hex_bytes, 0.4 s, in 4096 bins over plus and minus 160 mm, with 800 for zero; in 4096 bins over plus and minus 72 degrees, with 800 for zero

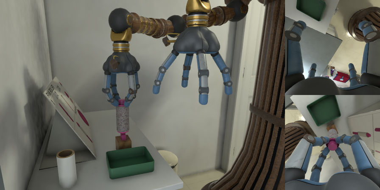R -76 183 683, 0 100 0, -63 0 78, 35, tips 0 -28 179, 28 0 178, 0 27 178, -27 0 178. L 153 115 562, -1 100 0, 1 0 100, 195, tips 0 110 179, 110 0 179, 0 -110 179, -110 0 179. Camera 394, 0 23 97, 100 0 0

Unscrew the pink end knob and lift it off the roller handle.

8058037D7800800800D01800800800800800800800800800800800800800800800800800800000800800800800800800800800800800800800
